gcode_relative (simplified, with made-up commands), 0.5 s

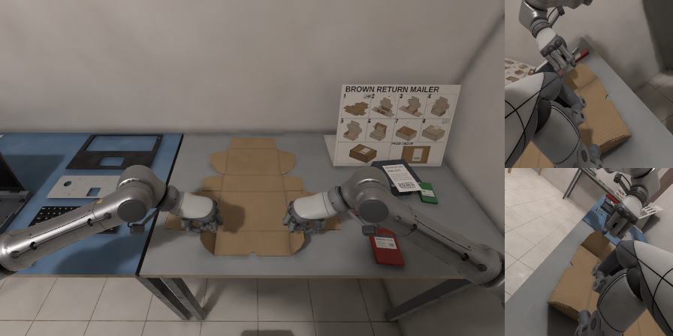R 437 -120 73, 1 16 -99, 1 99 16, 8, tips 15 22 121, 22 45 69, 6 47 80, -11 43 71. L 438 116 74, 0 -16 -99, 0 99 -16, 10, tips 15 -20 121, 22 -45 69, 6 -47 80, -11 -43 71. Base. Head 0 47. Camera 132 0 660, 68 0 -73, 0 -100 0

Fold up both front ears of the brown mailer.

T1 G91 G1 X0.0 Y-11.3 Z-6.1 A0.0 B0.0 C0.0 S7.4
T2 G91 G1 X0.7 Y11.6 Z-5.9 A0.0 B0.0 C0.0 S9.4
